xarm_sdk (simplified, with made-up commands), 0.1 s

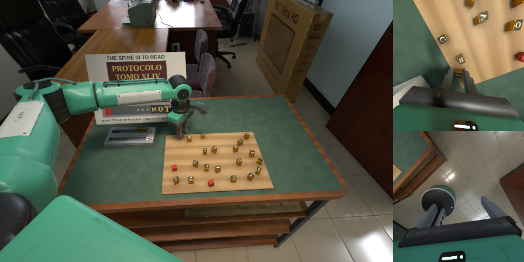R 404 -414 324, 0 0 -100, 0 -100 0, 110. L 603 322 43, -1 0 -100, -99 11 1, 26. Base. Head 25 45. Camera 128 34 602, 64 30 -71, 42 -91 0
right.set_servo_cartesian([403.7, -413.7, 324.3, -179.9, 0.1, 0.0])
right.set_gripper_position(850)
left.set_servo_cartesian([603.3, 321.6, 42.7, 179.5, 0.1, -96.3])
left.set_gripper_position(204)
base.move(0.0, 0.0, 0.0)
head.move(25.0, 44.9)

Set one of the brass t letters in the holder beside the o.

right.set_servo_cartesian([403.7, -413.6, 324.4, -180.0, 0.1, 0.0])
left.set_servo_cartesian([603.4, 321.7, 33.0, 179.6, 0.1, -96.4])
